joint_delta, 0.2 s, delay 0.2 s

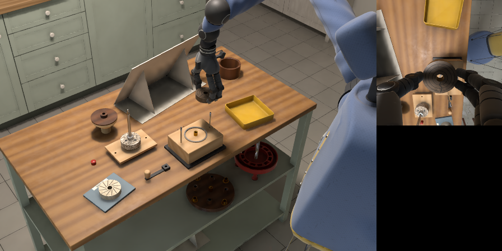R joints 126 41 -117 120 -75 22 12, 655 -211 1074, 1 0 -100, -89 45 0, 70, tips 0 -46 176, 15 46 178, -15 46 178. Torso joints 660. Camera 24 1093 2122, 36 -67 -64, -87 -49 1

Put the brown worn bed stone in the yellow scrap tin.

R532599415535509459457485t500527494i500479496m500479496 T501
